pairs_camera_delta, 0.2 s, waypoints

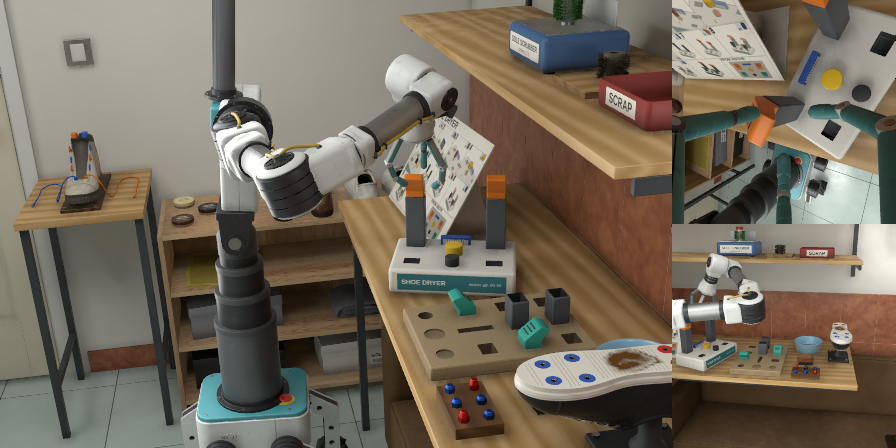R 188 -104 1892, 15 62 77, -23 78 -58, 60, tips 0 -36 199, 32 18 199, -32 18 199. Base. Camera 888, -5 -92 -38

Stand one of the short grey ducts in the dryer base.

position x=+34 y=+39 z=-53 rotation rx=+1.2 ry=+10.2 rz=+8.9 grip=+1 thumb thumb_x=+0 thumb_y=-1 thumb_z=+0 index index_x=+0 index_y=+1 index_z=+0 middle middle_x=+0 middle_y=+0 middle_z=+0 | base forward=+0 left=+0 turn_left=+0.0
